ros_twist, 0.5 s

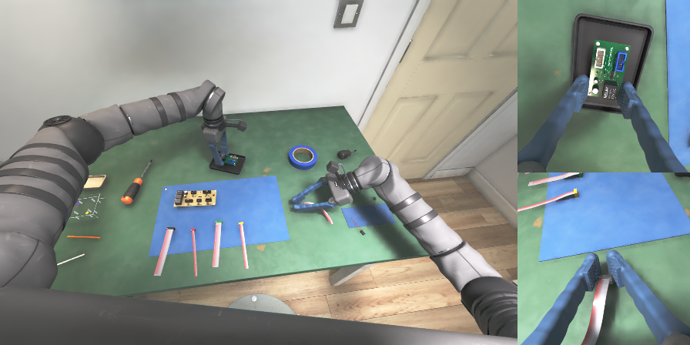R 435 -90 31, -14 81 -57, 98 17 0, 9. L 615 195 35, -1 -1 -100, -98 18 1, 38. Camera 95 7 620, 61 5 -79, 9 -100 0

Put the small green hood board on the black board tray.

right_twist: {linear: {x: 0.000, y: 0.004, z: -0.017}, angular: {x: 0.00, y: 0.00, z: 0.00}}
right_gripper: {position: 0.000}
left_twist: {linear: {x: 0.000, y: 0.001, z: -0.020}, angular: {x: 0.00, y: 0.00, z: 0.00}}
left_gripper: {position: 0.000}
